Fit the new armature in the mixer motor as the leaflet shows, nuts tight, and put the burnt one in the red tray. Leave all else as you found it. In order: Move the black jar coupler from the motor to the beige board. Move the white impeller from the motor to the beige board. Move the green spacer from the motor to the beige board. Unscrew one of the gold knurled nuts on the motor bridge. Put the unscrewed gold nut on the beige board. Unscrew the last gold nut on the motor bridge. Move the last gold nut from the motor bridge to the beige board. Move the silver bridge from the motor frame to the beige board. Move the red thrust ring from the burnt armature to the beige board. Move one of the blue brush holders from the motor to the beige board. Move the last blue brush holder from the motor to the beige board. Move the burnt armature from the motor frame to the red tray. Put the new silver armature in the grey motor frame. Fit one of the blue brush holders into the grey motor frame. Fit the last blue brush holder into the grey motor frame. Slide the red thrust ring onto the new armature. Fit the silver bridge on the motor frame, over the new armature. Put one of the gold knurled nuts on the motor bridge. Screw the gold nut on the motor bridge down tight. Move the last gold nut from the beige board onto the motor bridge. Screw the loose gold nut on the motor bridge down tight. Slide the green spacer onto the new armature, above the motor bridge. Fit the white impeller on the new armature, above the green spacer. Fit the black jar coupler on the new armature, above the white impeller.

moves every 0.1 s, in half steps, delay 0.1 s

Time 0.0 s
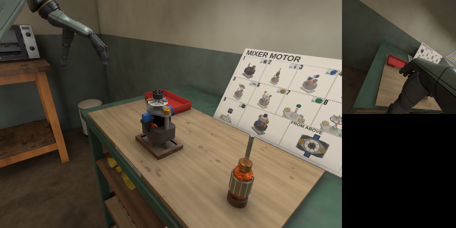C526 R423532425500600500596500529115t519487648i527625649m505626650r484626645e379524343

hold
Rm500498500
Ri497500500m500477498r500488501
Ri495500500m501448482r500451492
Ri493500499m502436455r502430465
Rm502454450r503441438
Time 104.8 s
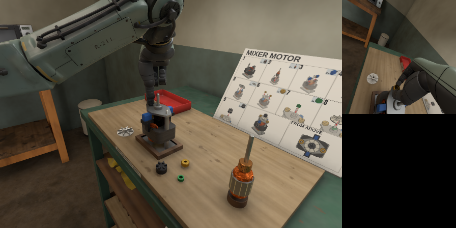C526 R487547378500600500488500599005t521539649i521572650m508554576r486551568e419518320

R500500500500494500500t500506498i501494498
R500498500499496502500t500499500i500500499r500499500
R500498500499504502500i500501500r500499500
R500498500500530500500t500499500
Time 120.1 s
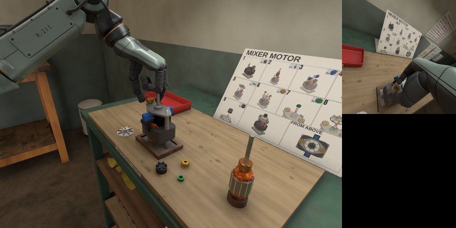C526 R486547377500600500600500494014t520533649i520580650m508552589r487548579e397527324

Ri500501500
Rt500503500i500497500
R499502502t500504500i500496500
R500504500t499504500
R500502500t499504500i500496500
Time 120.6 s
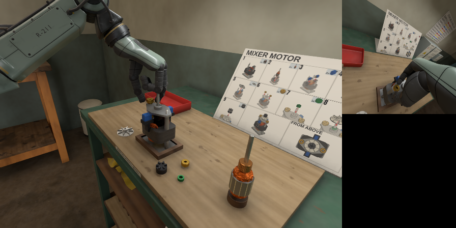C526 R486547377500600500600500495010t520536649i521577650m508552589r487548579e396527324

Rt500504500i501496500
Rt500504500i500496500
R500500500500480500500t500502499
R500500500500450500500t501508497i501492497m500500497r500500498
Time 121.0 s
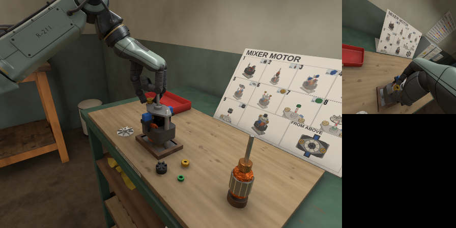C526 R486547377500600500600500497006t519538649i521575650m508552589r487548579e396527323

R503500499500434500500t502513496i502487495m500500496r500500496
R503500499502430501500t501514496i502486495
R502498501503430499500m500500496r500500497
R502498501503428499500m500500496r500500497
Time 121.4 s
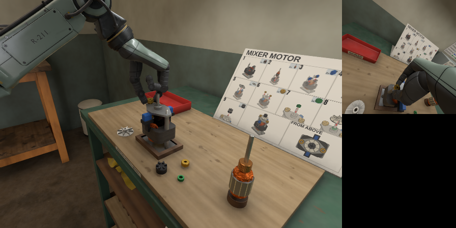C526 R487547377500600499589501545004t520540648i521573649m508552586r487549576e397528318

R502498501502426501500m500500496r500500497
R502498501502426501500m500500496r500501497
R502498501502426501500m500500496r500501497
R502498501500422500500
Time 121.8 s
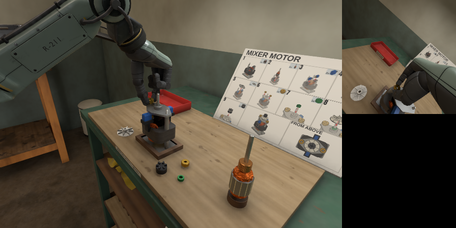C526 R487547377500600500551500586004t520539648i521573649m508553580r487549572e406525317

R501498503500422500500m500500497r500501497
R501498503501426503500
R502498501501438503500m500501498r500501498
R502498501502468501500
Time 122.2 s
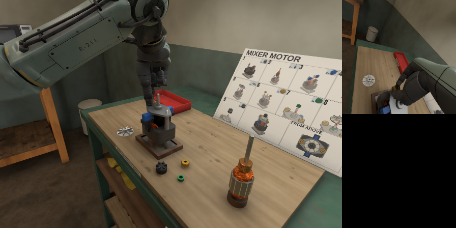C526 R487547377500600500496500600004t520539648i521572649m508553577r487550569e418519319

hold
hold
R500498500499500502500
hold
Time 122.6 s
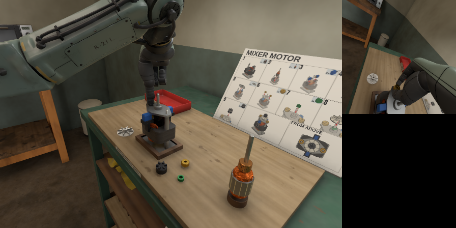C526 R487547377500600501488499599005t520539648i521573649m508554576r487551568e420518319

hold
R499498502500496500500t500508498i501493498r500501500
R499498502500494500500t500501500i500499500r500501500
R500498500500496500500t500499500i500501500r500499500
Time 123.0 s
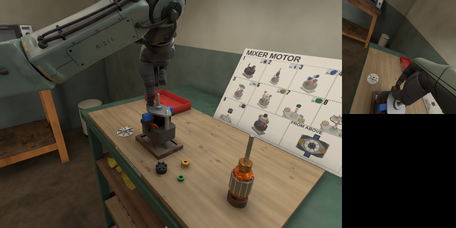C526 R487547378500600500486500599005t520539648i521573649m508554576r487551568e420517320

R500498500500502500500r500499500
R500498500500530500500i500501500
R500500500500560500500t500499500i500501500
R498500499500574500500t500498500i500503500
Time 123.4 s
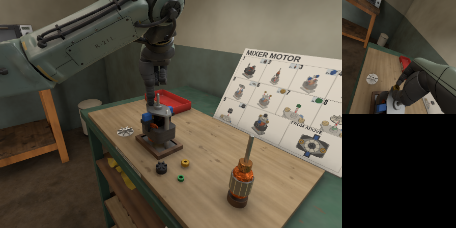C526 R487547378500600500501500600008t520537649i521575650m508554576r487550568e415521318

R498498499500578500500
R498500499499578497500t500498500
R498502499499576497500i499501500m500500502r500499503
R498500499501574498500i499501500m500499508r500499506
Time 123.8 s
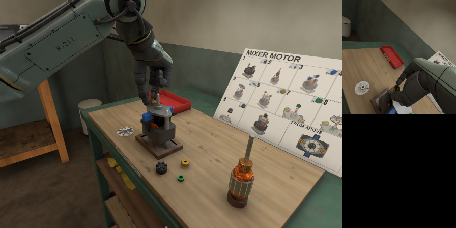C526 R487547377500600500557500582012t520535649i521577650m508554576r487550568e402527317

R499500497500572500500m500500506r500498508
R499500497498572499500t500499500i500501500m500500504r500499507
R500500500498572499500m500498505r500499505
R499500502499572497500m500498505r500500503
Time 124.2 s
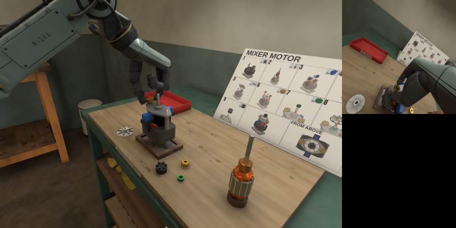C526 R487547377499600501592500539013t520534649i520579650m508553583r487548577e396528319

R499500502498572499500r500500502
R500500500498554499500m500501502
R500500500498524499500m500501502
hold
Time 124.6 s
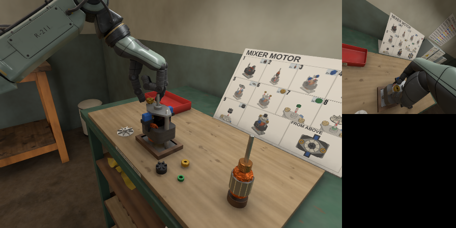C526 R487547377500600501600500496013t520534649i521579650m508551588r487548579e396527324

hold
Rt500502500
R500502500t499505500i500497500
hold
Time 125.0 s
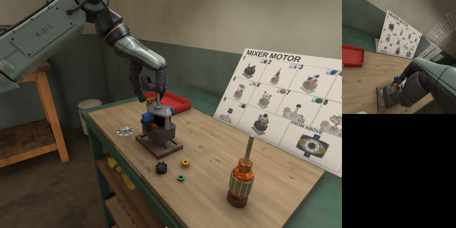C526 R487547377500600500600500495011t520535649i521578650m508552589r487548579e397527324

Rt500504500i500497500
Rt500499500i500496500
R500500500500496500500t500499500
R500502500500470500500i500496500
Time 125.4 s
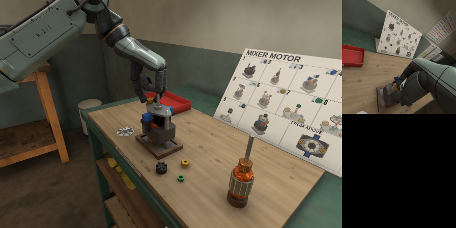C526 R487547377500600500600500497008t519537649i521575650m508552589r487548579e396527324

R500502500500442500500t500505499i500498499
R501500498500430500500t501510498i501493498m500501497r500501497
R501498498502426501500t501515496i502488496m500500496r500500496
R503498499502426501500t501514496i502487496
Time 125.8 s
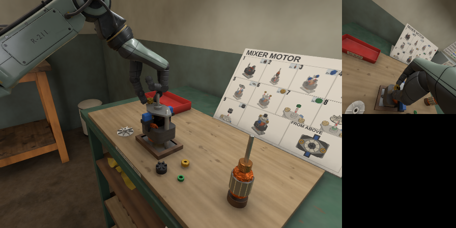C526 R487547377500600499589501545004t520540648i521574650m508553586r487549577e397528319

R502498501503428499500t501514496i503485496m500500496r500500497
R502498501502426501500m500500496r500500497
R502498501502424501500i502487496m500500496r500500497
R502500501502424501500m500500496r500501497
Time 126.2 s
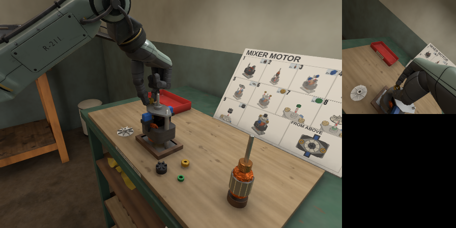C526 R487547377500600500551500586004t519539649i522572650m508552582r487549573e404526317

R502498501500422500500m500500496r500501497
R502498501500424500500
R502498501501428503500m500501497r500501497
R502498501501454503500
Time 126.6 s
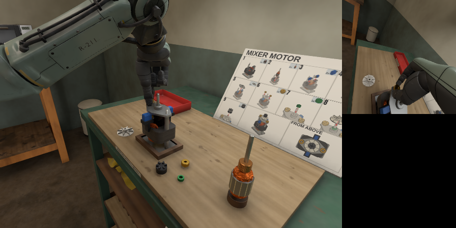C526 R487547377501600500495500600004t520539649i521572650m509553578r487550570e418519319

R502498501500482500500
R500498500500496500500m500501499r500501499
hold
Rt500513496i501489496
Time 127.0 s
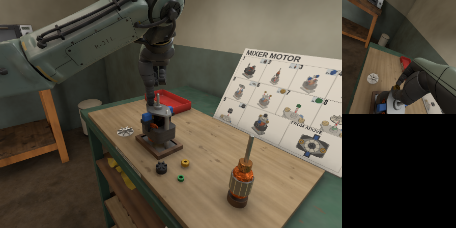C526 R487547377500600500487500599005t520539649i521572650m509554576r487551568e420518320

R500498500500498500500t500505499i500495499
R500498500500494500500t500499500i501500500m500499500r500499500
Ri500501500
Rt500499500
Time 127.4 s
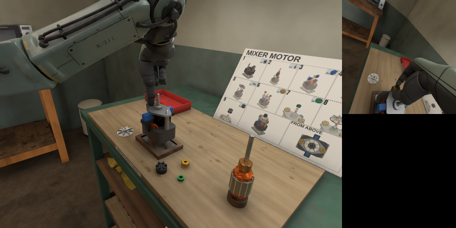C526 R487547378500600500485500599007t520538649i521574650m509554576r487551568e420517320

R500498500500524500500i500501500
R500498500500556500500t500498500i500502500
R498500499500572500500t500496500i499504500
R496500499500578500500t500495500i499503500
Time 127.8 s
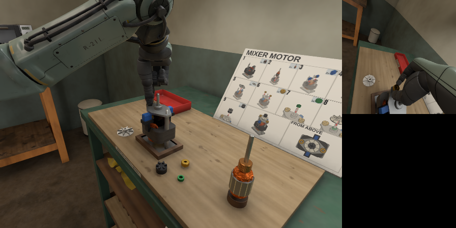C526 R487547378500600500520500598011t520535649i521576650m509553576r487550568e412522318

R499500497500578500500t500497500m500500502r500499503
R500500500500576500500t500499500i500501500m500500505r500499506
R500500500499574497500m500497507r500500508
R498500499499572497500m499499508r500499507
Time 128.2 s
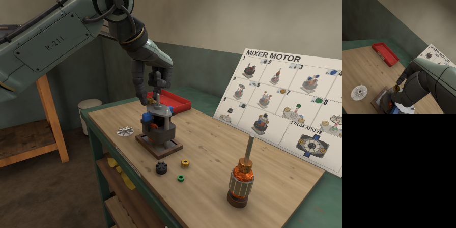C526 R487547377500600500571500570014t520533649i521579650m509552580r487549574e400527317

R498500499498572499500m499500505r500499505
R498500499498572499500m500501505r500499503
R500500500499572497500m500500503r500500502
R500500500498572499500m500500503
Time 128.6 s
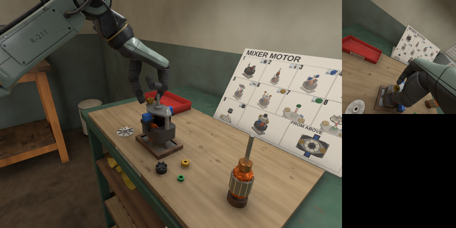C526 R487547377500600501598500522014t520533649i521579650m508552587r487548579e396528320

R500500500498558499500m500501502
R500500500498530499500
hold
hold
